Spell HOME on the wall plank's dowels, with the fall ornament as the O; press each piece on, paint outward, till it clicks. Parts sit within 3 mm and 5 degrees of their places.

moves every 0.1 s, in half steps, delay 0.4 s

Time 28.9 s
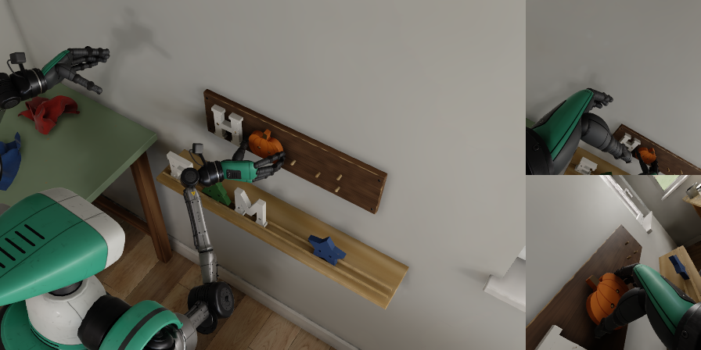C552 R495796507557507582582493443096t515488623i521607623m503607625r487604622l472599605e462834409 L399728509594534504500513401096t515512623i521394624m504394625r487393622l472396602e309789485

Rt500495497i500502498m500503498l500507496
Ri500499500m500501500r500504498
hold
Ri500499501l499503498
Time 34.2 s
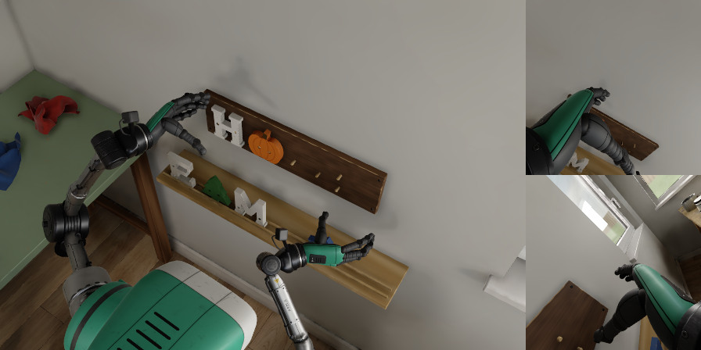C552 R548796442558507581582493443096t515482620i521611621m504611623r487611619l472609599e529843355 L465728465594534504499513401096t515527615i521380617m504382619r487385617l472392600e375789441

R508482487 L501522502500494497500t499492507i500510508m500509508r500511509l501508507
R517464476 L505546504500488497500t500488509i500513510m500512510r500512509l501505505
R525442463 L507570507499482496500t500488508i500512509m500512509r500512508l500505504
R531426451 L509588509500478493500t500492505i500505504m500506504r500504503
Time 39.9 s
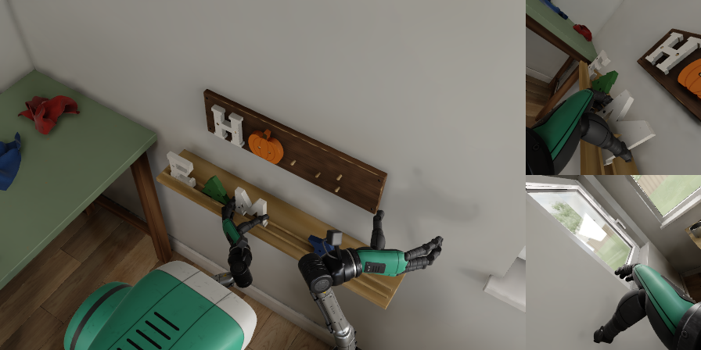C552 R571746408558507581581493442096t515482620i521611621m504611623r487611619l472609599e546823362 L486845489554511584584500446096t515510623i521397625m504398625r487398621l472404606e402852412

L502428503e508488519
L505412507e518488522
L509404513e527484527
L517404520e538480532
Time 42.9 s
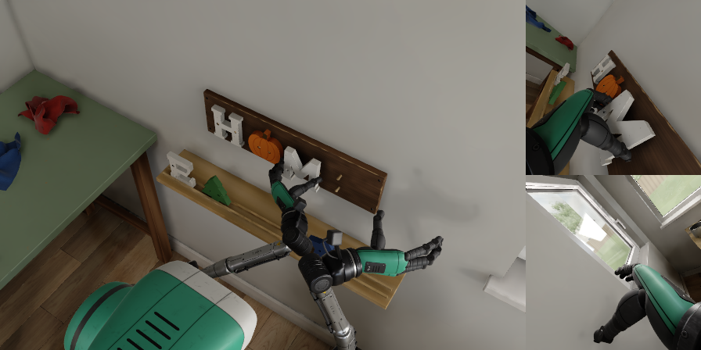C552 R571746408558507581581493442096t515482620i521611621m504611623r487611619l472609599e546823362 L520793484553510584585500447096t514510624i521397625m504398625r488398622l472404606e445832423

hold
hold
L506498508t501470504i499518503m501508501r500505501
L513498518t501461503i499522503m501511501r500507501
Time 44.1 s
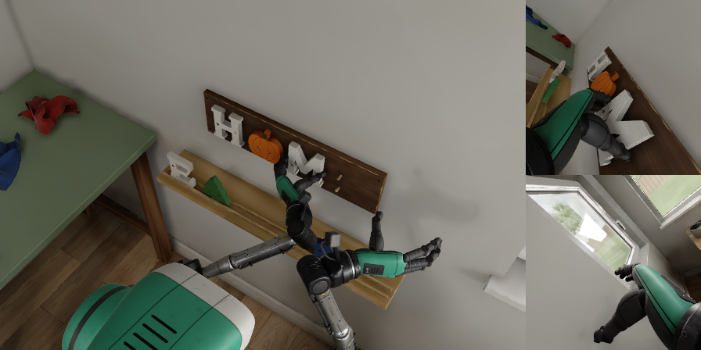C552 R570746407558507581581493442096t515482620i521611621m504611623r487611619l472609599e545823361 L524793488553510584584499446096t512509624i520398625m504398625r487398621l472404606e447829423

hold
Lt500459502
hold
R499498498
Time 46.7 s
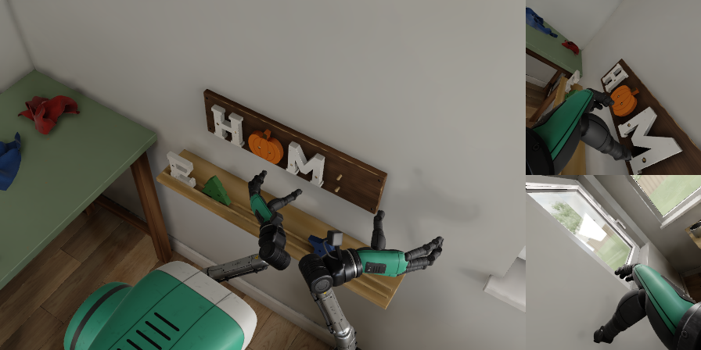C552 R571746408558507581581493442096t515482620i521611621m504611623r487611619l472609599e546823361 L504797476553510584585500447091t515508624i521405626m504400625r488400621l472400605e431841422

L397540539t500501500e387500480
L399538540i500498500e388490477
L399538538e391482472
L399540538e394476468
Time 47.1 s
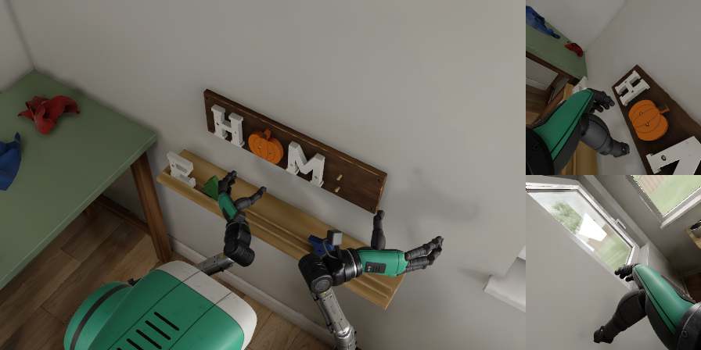C552 R571746408558507581582493443096t515482620i521611621m504611623r487611619l472609599e546823361 L483805483553510584584500446077t515499625i521407625m504406625r488405621l472404607e409848419

L402538538500500500500e411482455
L404542541e441502434
L406550545e470522420
L412558545e489524427
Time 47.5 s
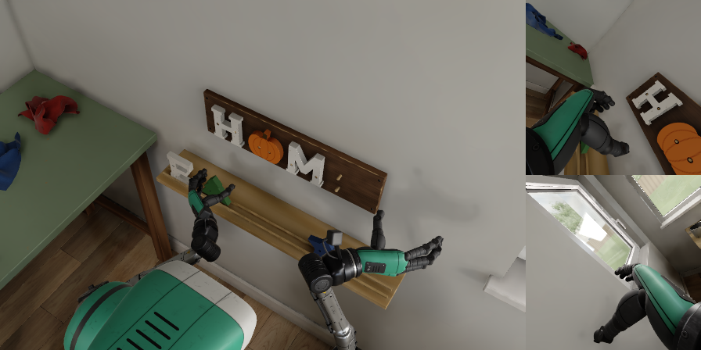C552 R571746408558507581582493443096t515482620i521611621m504611623r487611619l472609599e546823361 L461814492554510584584500446079t515500625i521406625m504407625r488406621l472405607e385846414

L420564550498500501500e506528437
L430568550e527532449
L440570547e537532462
L458556537e535526477
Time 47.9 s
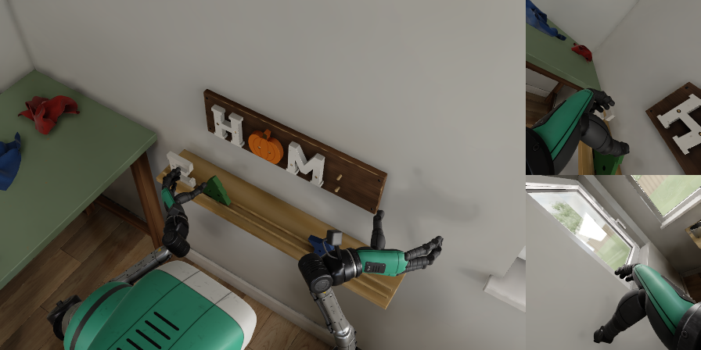C552 R571746408558507581581493442096t515482620i521611621m504611623r487611619l472609599e546823361 L441823501554510583584500445079t515500625i521406625m504406625r488406621l472405607e371846401

L473538524e525514490
L487518512
hold
hold
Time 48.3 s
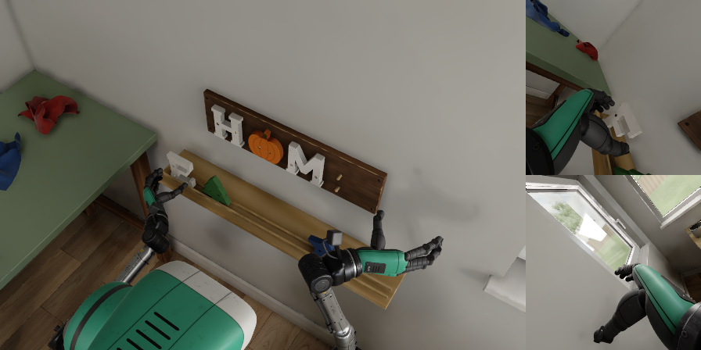C552 R571746408558507581581493442096t515482620i521611621m504611623r487611619l472609599e546823362 L426837511555511583583500445079t515500625i521406625m504406625r488406621l472405607e374851390

hold
hold
hold
hold
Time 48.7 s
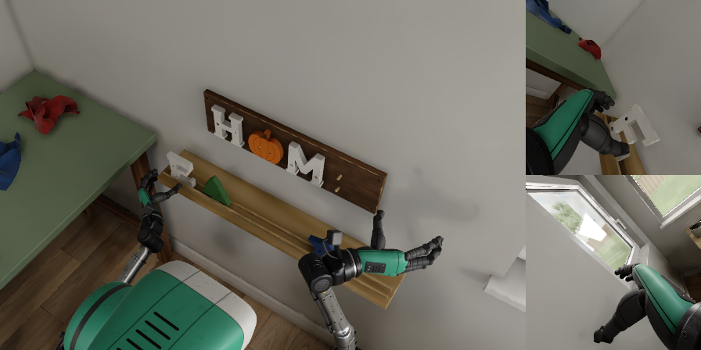C552 R571746408558507581581493442096t515482620i521611621m504611623r487611619l472609599e546823361 L422842515554510583584500445079t515500625i521406625m504406625r488406621l472405607e377853389

L513504518
L524510534500502500500
L528510539
L524506534500502500500e518500536
L519502530
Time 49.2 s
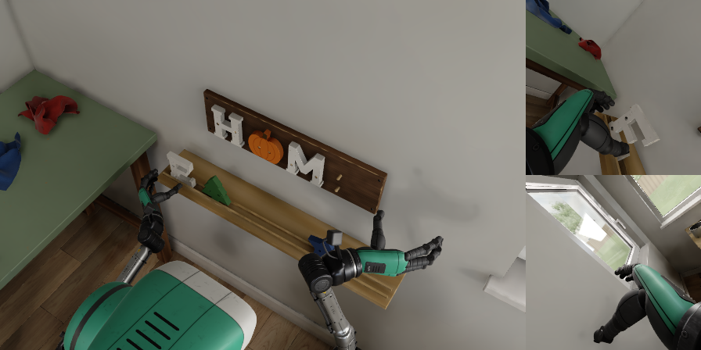C552 R571746408558507581581493442096t515482620i521611621m504611623r487611619l472609599e546823361 L422842515554510583584500445079t515500625i521406625m504406625r488406621l472405607e377853389

L517500527
L512498516
hold
hold
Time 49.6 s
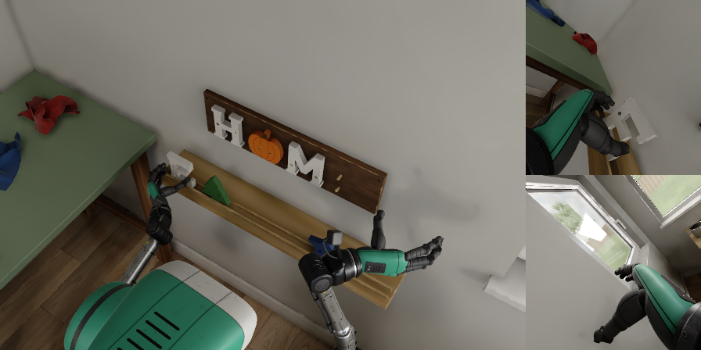C552 R571746408558507581581493442096t515482620i521611621m504611623r487611619l472609599e546823362 L428844523555510583583500444079t515500625i521406625m504406625r488406621l472405607e382854395

Lt500498500i500504500m500503500r500503500l500502501
Lt500492500i500509500m500508500r500509500l500507502
Lt500489500i500512500m500512500r500512500l500511502
Lt500489500i500506500m500506500r500505500l500508501
Lt500497500i500505500m500505500r500505500l500505500
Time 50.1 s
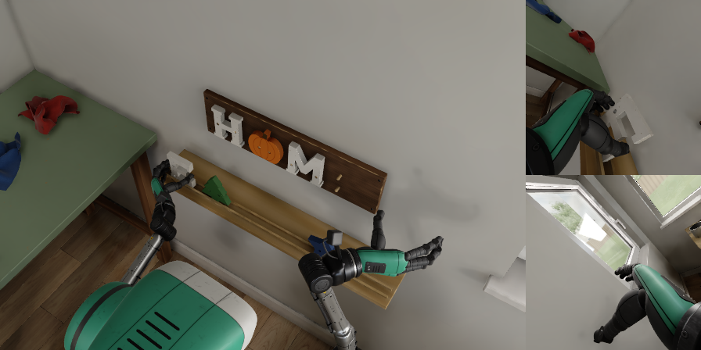C552 R571746408558507581581493442096t515482620i521611621m504611623r487611619l472609599e546823362 L430844526555510583583500444079t515500625i521406625m504406625r488406621l472405607e385854399

Lt500497500i500502500m499500500r500505500l500504500
Lt501490500i500506500m500502500
Lt501482499i500508500m500503500r500501500
Lt501482498m500504499r500501500
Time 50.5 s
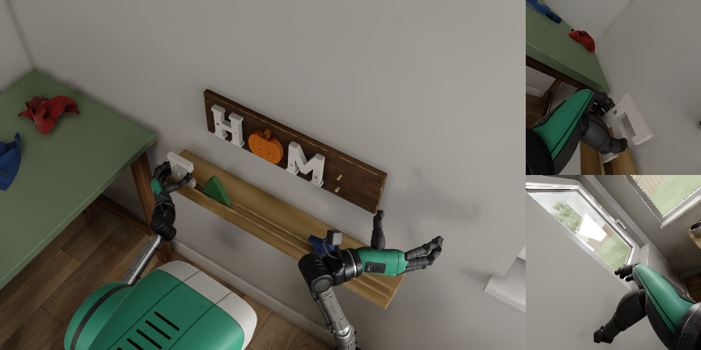C552 R571746408558507581581493442096t515482620i521611621m504611623r487611619l472609599e546823362 L430844526555510583583500444061t515492625i521416625m504416625r488416621l473416609e385854399

Lt500481498i500510499m500506499r500502500l500502500
hold
hold
L500474500
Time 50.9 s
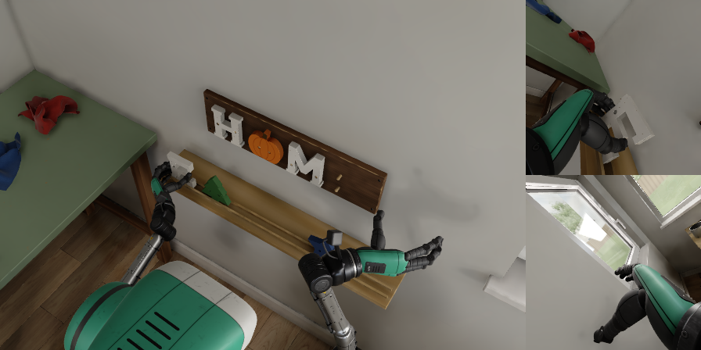C552 R571746408558507581581493442096t515482620i521611621m504611623r487611619l472609599e546823362 L430844526555510583583500444060t516491625i521417625m504417626r488417622l473419609e385854399

L500446500e483486517
L503418505e479476532
L507402510e485472545
L514392520e496470557
L523394523e508470563
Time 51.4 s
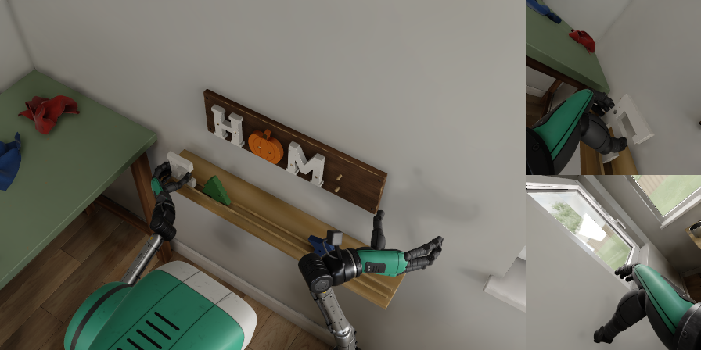C552 R571746408558507581581493442096t515482620i521611621m504611623r487611619l472609599e546823362 L430843526555510583583500444059t516491624i521417625m504417625r487417622l473421609e385854399

L546408506e525478556
L568428481e541490540
L584454460e549504521
L591474445e555512508
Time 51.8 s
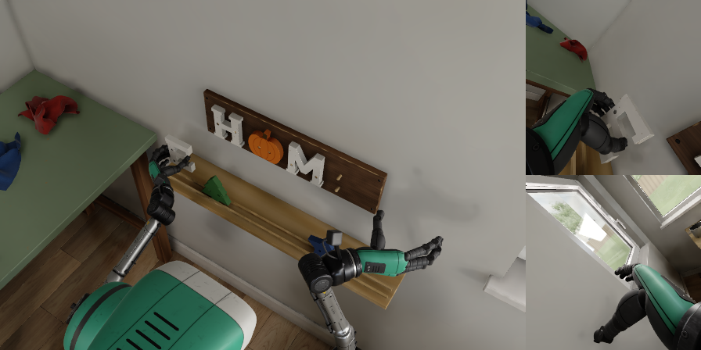C552 R570746408558507581581493442096t515482620i521611621m504611623r487611619l472609599e546823361 L430826527555510583583500444059t515491624i521417625m504417625r487417622l473421609e382848408

L594486438e557516501
L594488438e559514500
L595488440e563510499
L595488440e566506500
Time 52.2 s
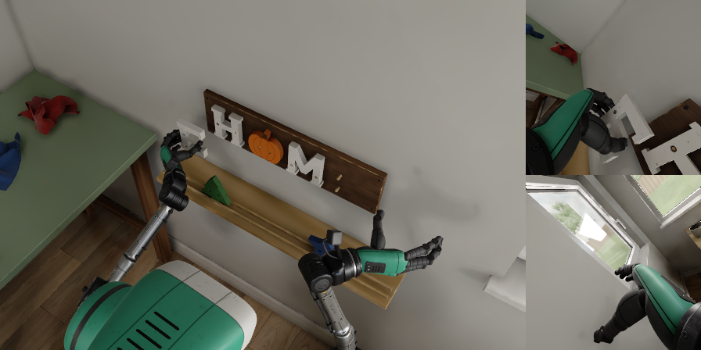C552 R571746408558507581581493442096t515482620i521611621m504611623r487611619l472609599e546823362 L442808527555511583583500444059t515491624i521417625m504417625r487417622l473421609e389846417

L594488438501500502500e568504498
L594488438t499483498e569502497
L595486440e574498497
L595486440e563486506
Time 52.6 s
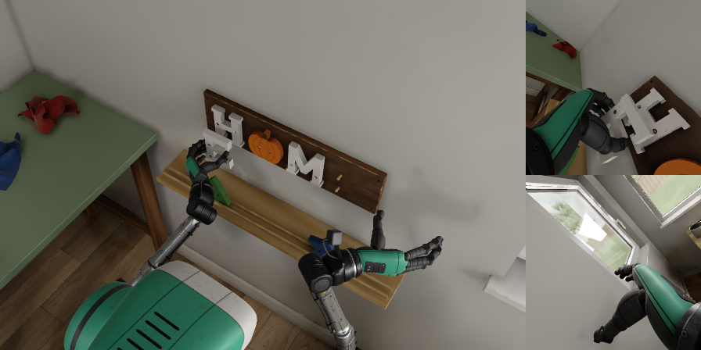C552 R571746408558507581581493442096t515482620i521611621m504611623r487611619l472609599e546823362 L464805512555511583583500444059t515491624i521417625m504417625r487417622l473421609e402849417

L594488438e557476518
L594486438502500499500e553468526
L594488438e564470514
L593488441e574474497
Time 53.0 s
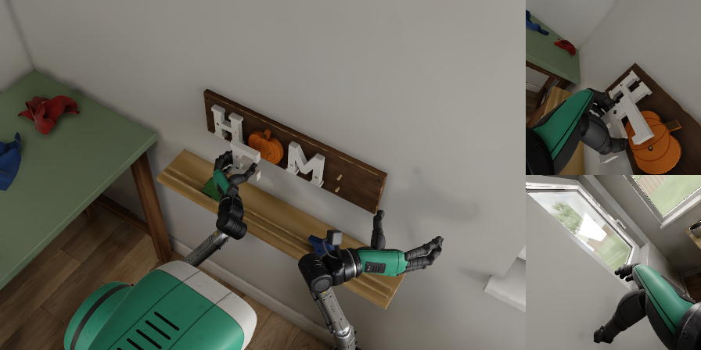C552 R571746408558507581581493442096t515482620i521611621m504611623r487611619l472609599e546823362 L484802499555511583583501445059t515491624i521417625m504417625r487417622l473421609e417849417

L594488438e579476483
L594488438e579470480
L594486438e573454495
L593486441e567438508
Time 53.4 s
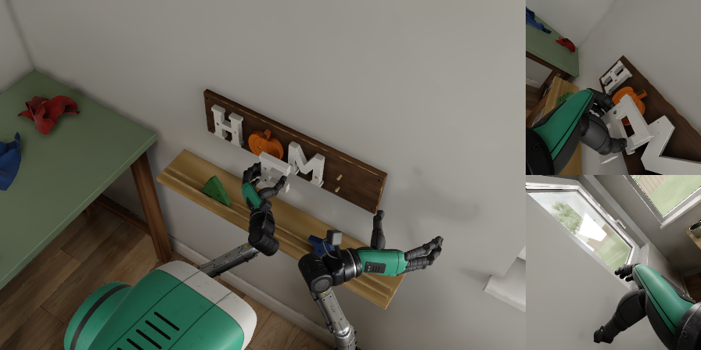C552 R571746408558507581581493442096t515482620i521611621m504611623r487611619l472609599e546823362 L501800488555510583584501445059t514491624i521417625m504417625r487417622l473421609e430843420

L590484451e565426512
L587482463t501482498m500505499e562420508
L567480480e550432504
L544482493e533450501
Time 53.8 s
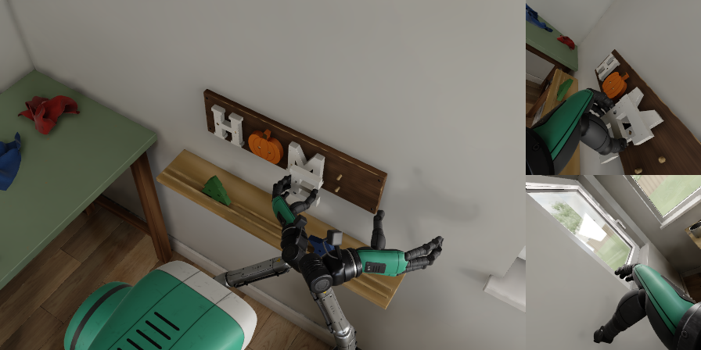C552 R571746408558507581581493442096t515482620i521611621m504611623r487611619l472609599e546823362 L524797473555510583584501445059t514491624i521417625m504417625r487417622l473421609e446836417

L520490500e516474501
Le504490502
L500500500
hold
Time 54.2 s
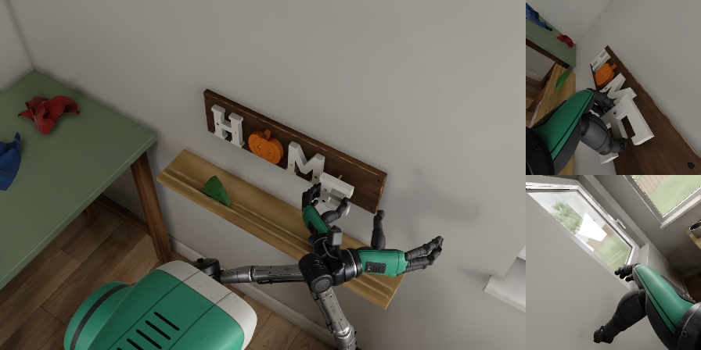C552 R571746408558507581581493442096t515482620i521611621m504611623r487611619l472609599e546823361 L541794465554509583584501445059t515491624i521417625m504417625r487417622l473421609e459821419

hold
hold
hold
L502498506498498501500
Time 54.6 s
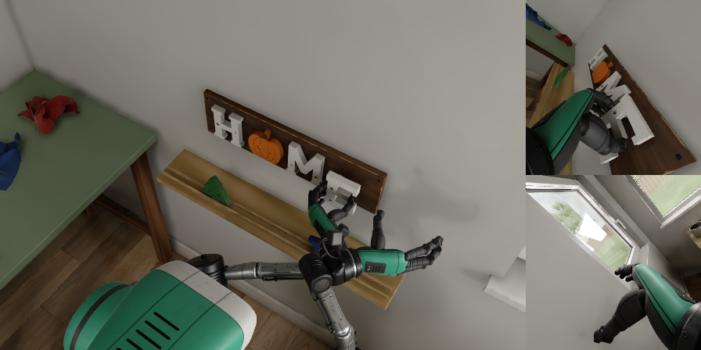C552 R571746408558507581581493442096t515482620i521611621m504611623r487611619l472609599e545823361 L544793465555510583583501445059t515491624i521417625m504417625r487417622l473421609e461817419

L505498511e506484505
L508498511497500500500e504480509
L505500511e503484508
L505498511e503486505
L507498510t502482499e503486505
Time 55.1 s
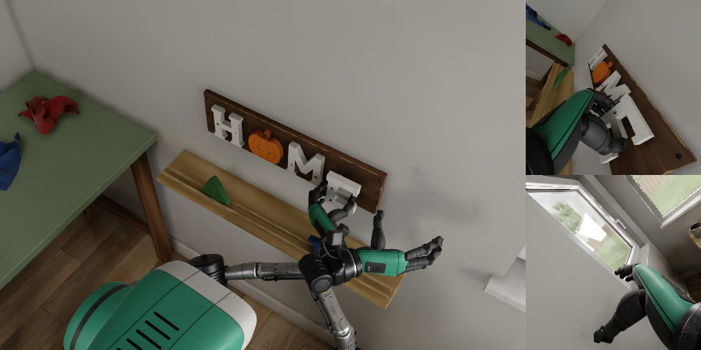C552 R571746408558507581581493442096t515482620i521611621m504611623r487611619l472609599e546823361 L544793465555510583583501445059t515491624i521417625m504417625r487417622l473421609e461817419

L507498510e503484505
L507500510e503484505
L503498508
hold
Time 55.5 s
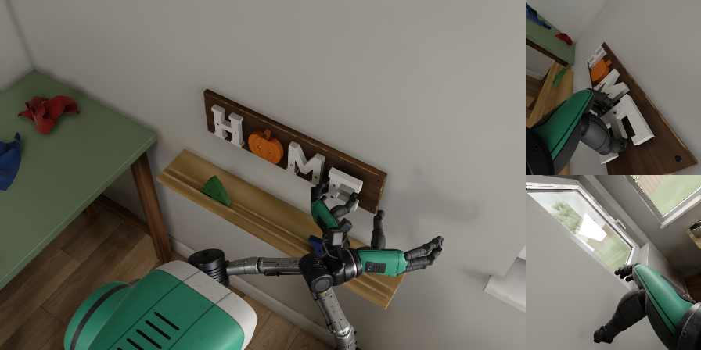C552 R571746408558507581581493442096t515482620i521611621m504611623r487611619l472609599e546823361 L546793468554512583584500445059t515491624i521417625m504417625r487417622l473421609e462813420

L500498500
hold
L501500502t500476497i499513499m500506499r501503499
L506500508t502460491i499521497m500511498r501505499
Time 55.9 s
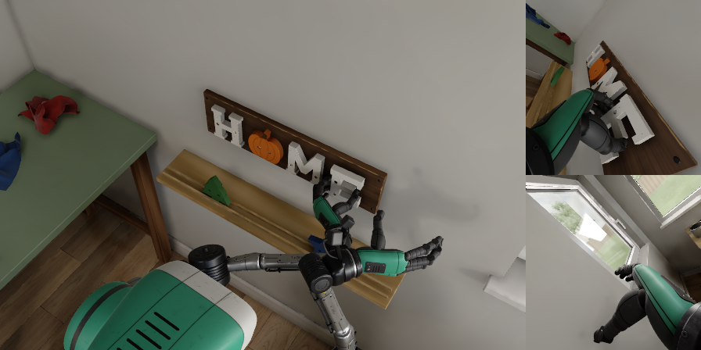C552 R571746408558507581581493442096t515482620i521611621m504611623r487611619l472609599e546823361 L547793470554512583584500445059t516491624i521417625m504417625r487417622l473421609e462810421

L510498515t504448483i499528494m500515497r501507499e507484500
L514500520i500529494e510478500
L513500522t504448482i500531493m501517496l500502500e509478499
L515500524t505450484i500530494m501517497r500507500e509478499
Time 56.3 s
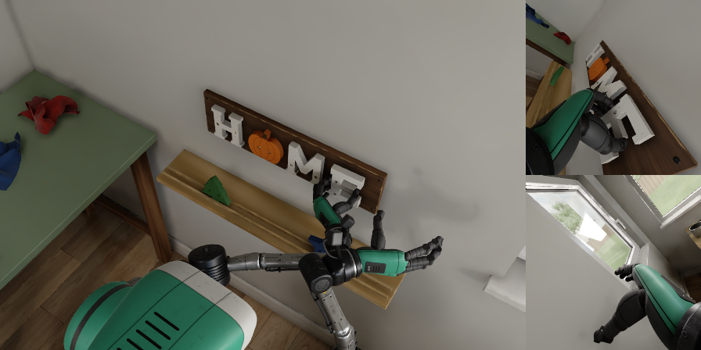C552 R571746408558507581581493442096t515482620i521611621m504611623r487611619l472609599e546823361 L548793470555512583584500445059t516491624i520417625m504417625r488417621l473421609e462810421

Lt504455487i500527495m501515497r500506500e507480500
L506500513t504461490i501523496m501513498r500505500e500484507
L500500503t503467493i501520497m501511498r500504500e495484513
L496500498t503471495i501518498m501510499e494488512
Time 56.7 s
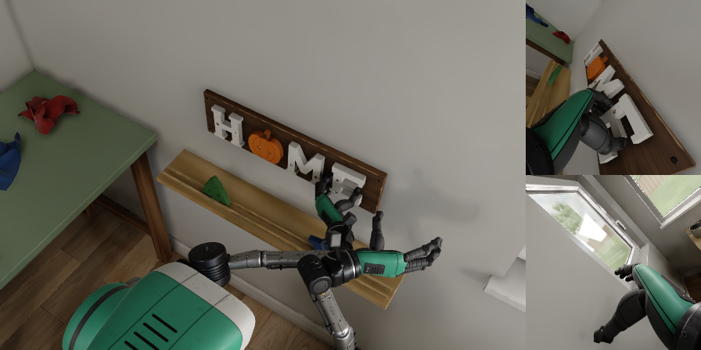C552 R570746407558507581581493442096t515482620i521611621m504611623r487611619l472609599e545823361 L549793472555512583584500445057t515489624i520417625m503417625r488417621l473422609e463807421

L494500495t502474496i500516499m501509499r500503500e496492508
Lt501475497i500515499e499494506
L497498495t500474496
Lt501466493i500519497m500511498r500504500
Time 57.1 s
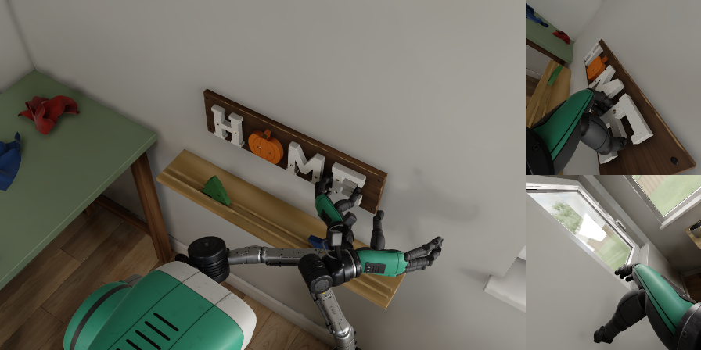C552 R571746408558507581581493442096t515482620i521611621m504611623r487611619l472609599e546823361 L549793472555512583584500445058t515490624i520417625m504417625r487417622l473423609e463805423

Lt502459490i500523496m500513498r500505500
Lt503454487i500526495m500514497
Lt503453487r501506499
Lt503454487
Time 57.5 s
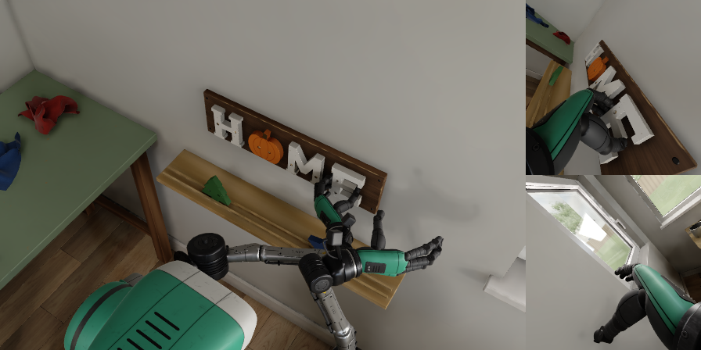C552 R571746408558507581581493442096t515482620i521611621m504611623r487611619l472609599e546823362 L548793471555512583584500445058t515491624i521418626m504417625r487417622l473423609e462804424

Lt503457489i499524496
Lt502461491i499522497m500512498r500504500
L499498498t501465493i500520497m500511498
Lt501468494i500518497m500510498
Lt501470495i500517498r500503500
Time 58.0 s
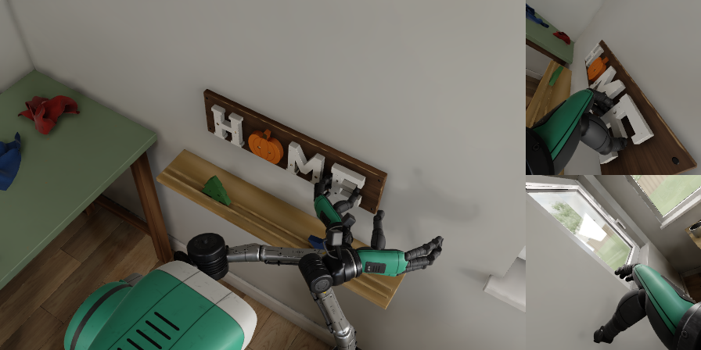C552 R571746408558507581581493442096t515482620i521611621m504611623r487611619l472609599e546823362 L548793471554512583584500445058t515490624i521418625m504417625r488417622l473423609e462804424

L499500498503498500500t501471495m500509498
L495500493i500516498
L496500491503498500500t501467493i500518497m501510498r501504499e500494503
Lt502462492i500521497m501511498
L501498504t502460491i500522497m501512498
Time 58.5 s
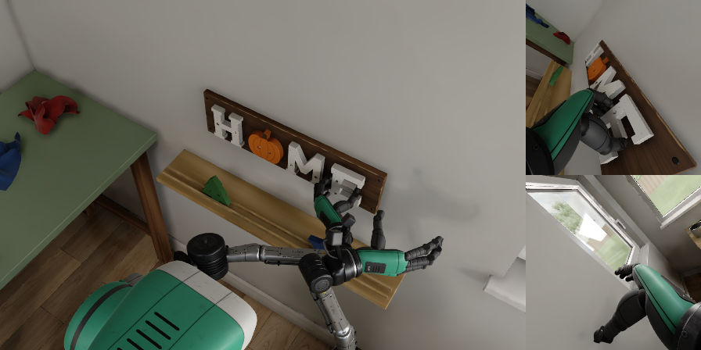C552 R571746408558507581581493442096t515482620i521611621m504611623r487611619l472609599e546823362 L548793471554512583584500445058t515491624i520418625m504417625r488417622l473423609e462804424

L508498514t502460490i500522496
L514498520e509480496
L516498523t502461491e511470495
L516498526e510474493
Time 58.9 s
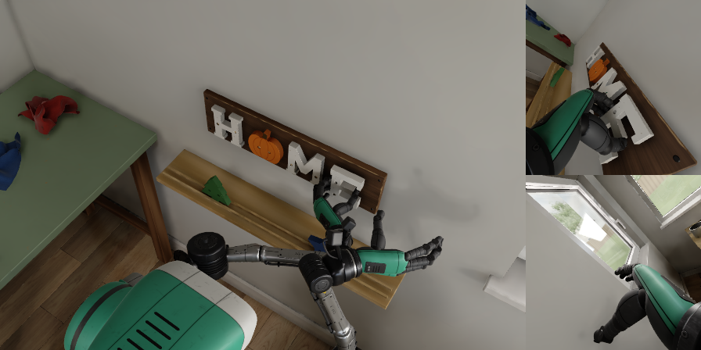C552 R571746408558507581581493442096t515482620i521611621m504611623r487611619l472609599e546823362 L547793470553510584584502446058t515490624i520418625m504417625r488417621l473423609e462803425

L515500528t503464492i500522497r500505500
L515502528
Lt504465493i501521497m500512498
hold
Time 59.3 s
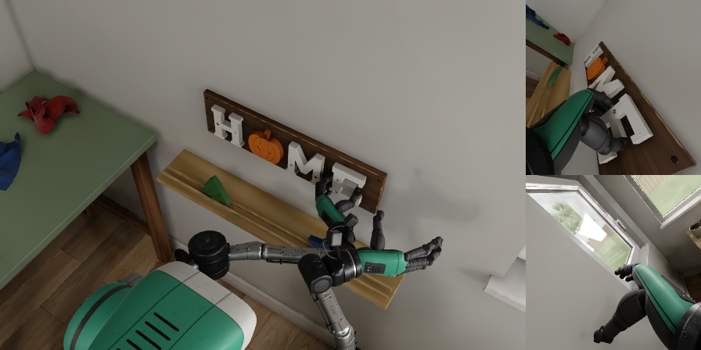C552 R570746408558507581581493442096t515482620i521611621m504611623r487611619l472609599e546823362 L549793472553510584584501446058t514490624i520417625m504417625r488416621l473423609e463800424

hold
L506502515
L501502504
L496502498
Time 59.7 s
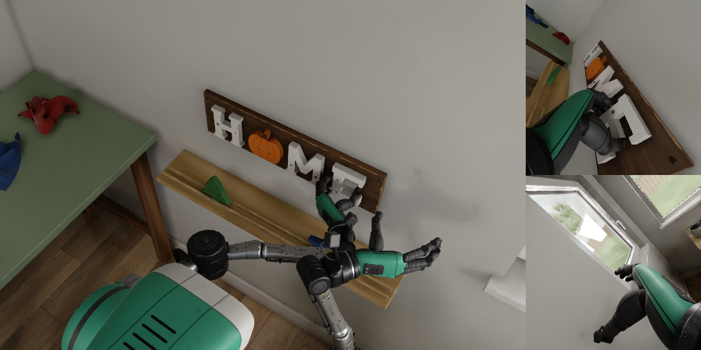C552 R569745407558507581581493442096t515482620i521611621m504611623r487611619l472609599e545823361 L549792472554510584584501446058t513490624i520417625m504417625r488416621l473423609e463799424

L494500495t504464492i500522497
L494500495
L497500495
hold
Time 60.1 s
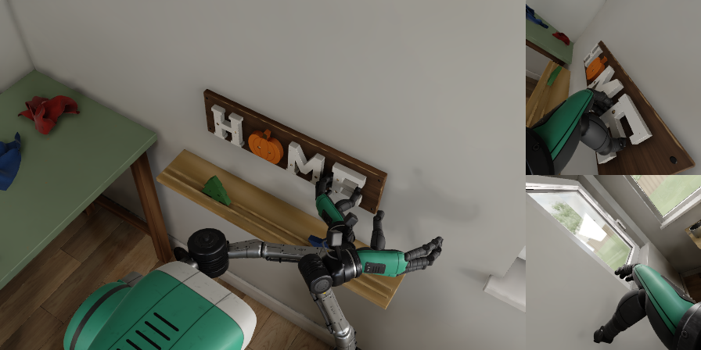C552 R571746408558507581581493442096t515482620i521611621m504611623r487611619l472609599e546823362 L549793472554510584584501446058t514490624i521417625m504417625r488416621l473423609e463799425

hold
Lt501472495i500516498m500509498r500503500
Lt500490500i500505500m500503500r500501500
Lt500501500i500499500m500499500r500499500l500499500
Lt500501500i500499500m500498500r500498500l500498500
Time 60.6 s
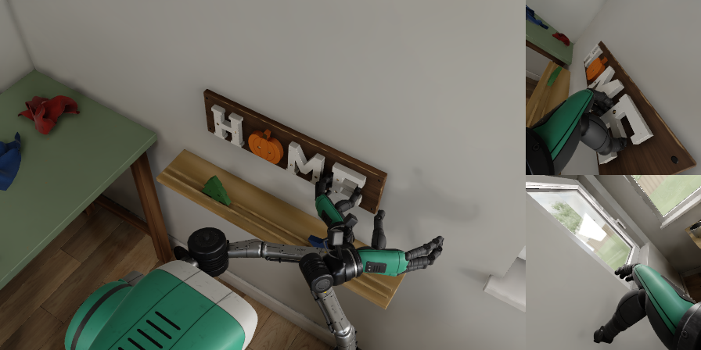C552 R571746408558507581581493442096t515482620i521611621m504611623r487611619l472609599e546823362 L549793472554510584584502446058t514490624i521418625m504417626r488417622l473423609e462799425

Lt500501500i500498500m500498500r500498500l500497500
Lt500501500i500497500m500497500r500497500l500497500
Lt500505500i500495500m500495500r500494500l500493500
Lt500506500i500493500m500493500r500493500l500489499
Lt500504500i500496500m500496500r500496500
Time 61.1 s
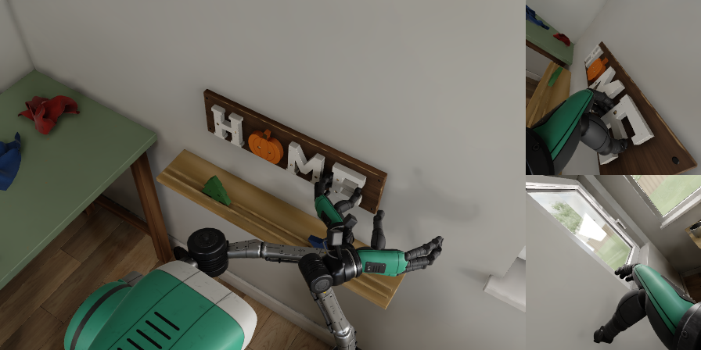C552 R571746408558507581581493442096t515482620i521611621m504611623r487611619l472609599e546823362 L548793471553510584584502446063t515493624i521416625m504416626r488416622l472421609e462799425

Lt501500500
L498498497
L487498482t500499500
L476500466t500499500
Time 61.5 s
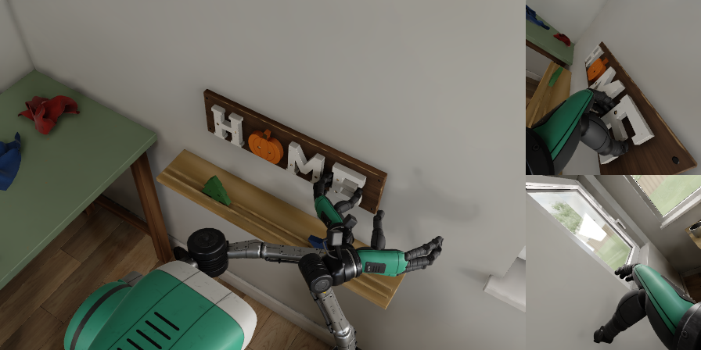C552 R571746408558507581581493442096t515482620i521611621m504611623r487611619l472609599e546823362 L548793471553510584584502446072t515498624i521411625m504410626r488410622l472413609e462799425

L468506454
L464510450e481550504
L456520453e478598483
L446540462e467622472
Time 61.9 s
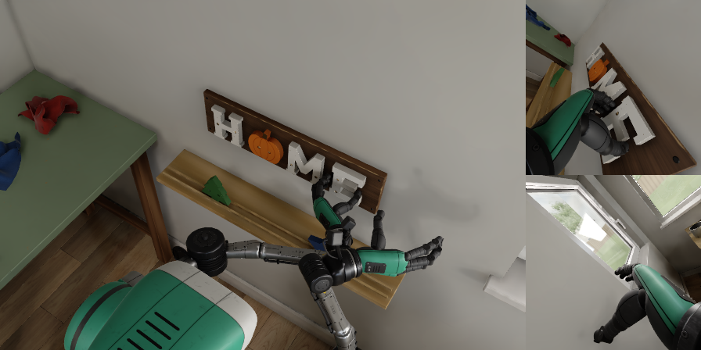C552 R571746408558507581581493442096t515482620i521611621m504611623r487611619l472609599e546823362 L546793469553510584584502446074t515498624i521409625m504409626r488408622l472409608e462800426

L437554471e456612473
L439562477e451594476
L448556483e455576475
L463542489e465558476
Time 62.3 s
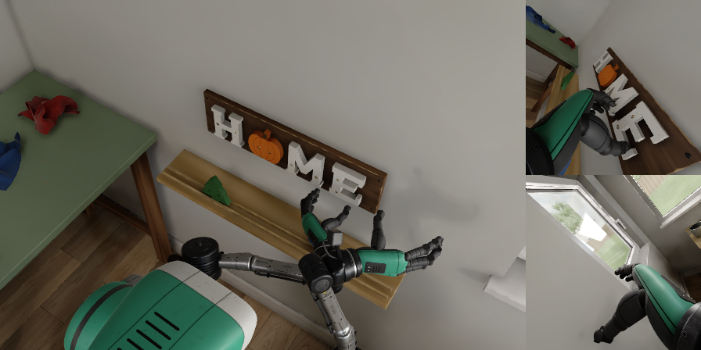C552 R571746408558507581581493442096t515482620i521611621m504611623r487611619l472609599e546823362 L538796459554511584584501446074t515497624i521409625m504409626r488408622l472409608e457811426

L478526493e479536481
L490512497e492516489
hold
hold
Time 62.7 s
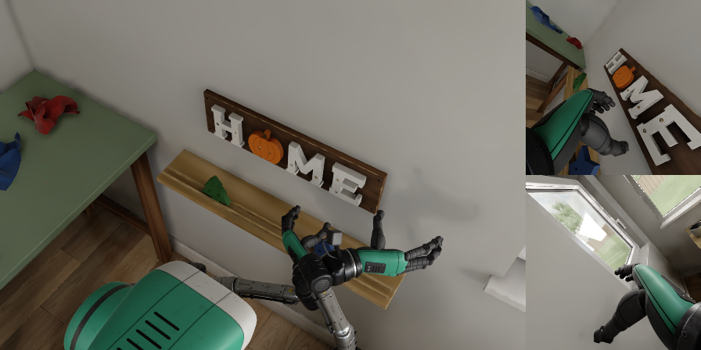C552 R571746408558507581581493442096t515482620i521611621m504611623r487611619l472609599e546823362 L527807455554511584584501446074t515497624i521409625m504409626r488408622l472409608e448831421

hold
hold
hold
hold
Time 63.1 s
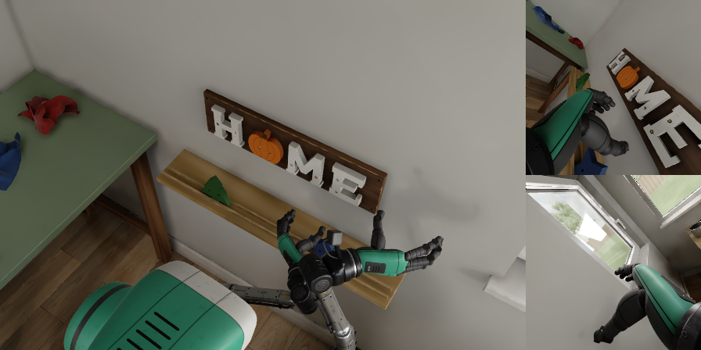C552 R571746408558507581581493442096t515482620i521611621m504611623r487611619l472609599e546823362 L524810454553510584584501446074t515497624i521409625m504409626r488408622l472409608e445836419

hold
hold
hold
hold
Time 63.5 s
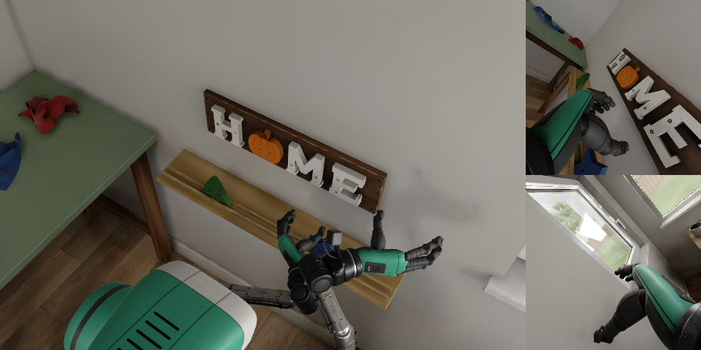C552 R571746408558507581581493442096t515482620i521611621m504611623r487611619l472609599e546823362 L525810454553510584584501446074t515497624i521409625m504409626r488408622l472409608e445836419

hold
hold
hold
hold
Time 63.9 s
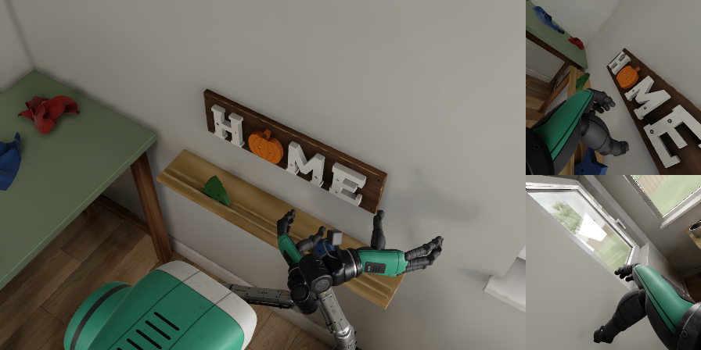C552 R571746408558507581581493442096t515482620i521611621m504611623r487611619l472609599e546823362 L525810454553510584584501446074t515497624i521409625m504409626r488408622l472409608e445836419

done
